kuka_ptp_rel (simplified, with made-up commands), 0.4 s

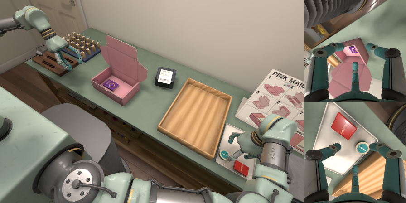R joints 93 73 -91 70 -126 111 44, 451 -607 69, 0 0 -100, -10 99 0, 79, tips 0 -47 146, 41 24 147, -41 24 146. L joints 106 74 -95 112 -87 95 98, 402 298 161, 0 -50 -87, 1 87 -50, 62, tips 0 39 146, 34 -19 146, -34 -19 146. Torso joints 270. Base. Camera 75 -343 680, 54 25 -80, 50 -86 7

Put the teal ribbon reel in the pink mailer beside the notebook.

R: PTP_REL {A1 -1.55, A2 1.39, A3 0.76, A4 4.58, A5 0.44, A6 -1.14, A7 5.76}
R: GRIP(69.4)
R: SET_thumb({thumb_x 0.0, thumb_y 4.4, thumb_z 0.0})
R: SET_index({index_x -4.6, index_y -3.8, index_z 0.0})
R: SET_middle({middle_x 4.0, middle_y -2.6, middle_z 0.0})
L: GRIP(62.2)
